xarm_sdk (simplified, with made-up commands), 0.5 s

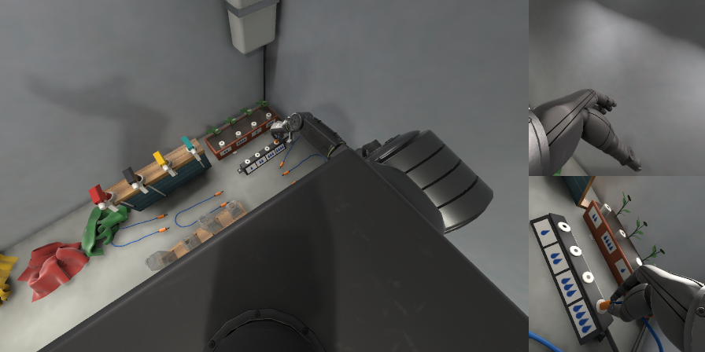R 498 -373 77, 5 -10 -99, 88 48 0, 0, tips 10 30 104, 14 47 105, 5 37 55, -8 35 48, -18 34 44. L 435 282 710, 77 -56 -31, -60 -80 -3, 81, tips 13 10 103, 18 -89 104, 3 -89 105, -11 -90 102, -24 -88 86. Base. Head -34 66. Camera 102 -33 783, 34 -23 -91, -56 -83 0
right.set_servo_cartesian([497.8, -373.4, 76.8, -179.7, 6.2, 118.4])
right.set_gripper_position(0)
right.move_thumb(10.2, 30.3, 104.1)
right.move_index(13.7, 46.7, 105.2)
right.move_middle(5.1, 37.0, 55.1)
right.move_ring(-8.2, 35.1, 48.4)
right.move_little(-18.4, 34.2, 44.5)
left.set_servo_cartesian([435.2, 281.6, 709.8, -174.0, -72.1, -42.3])
left.set_gripper_position(850)
left.move_thumb(12.6, 10.3, 103.3)
left.move_index(17.7, -89.0, 104.3)
left.move_middle(3.3, -89.5, 105.3)
left.move_ring(-10.6, -90.1, 102.1)
left.move_little(-23.7, -87.9, 85.7)
base.move(0.0, 0.0, 0.0)
head.move(-34.0, 65.8)

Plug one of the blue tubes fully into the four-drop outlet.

right.set_servo_cartesian([497.1, -375.1, 78.4, -179.7, 6.3, 118.4])
right.set_gripper_position(195)
right.move_thumb(13.2, 17.3, 104.1)
right.move_index(12.7, 61.7, 105.2)
right.move_middle(5.1, 36.1, 63.0)
right.move_ring(-8.2, 34.2, 54.1)
right.move_little(-17.4, 33.2, 49.5)
left.set_servo_cartesian([434.4, 280.6, 710.0, -174.1, -72.1, -42.3])
base.move(0.0, 0.1, 0.0)
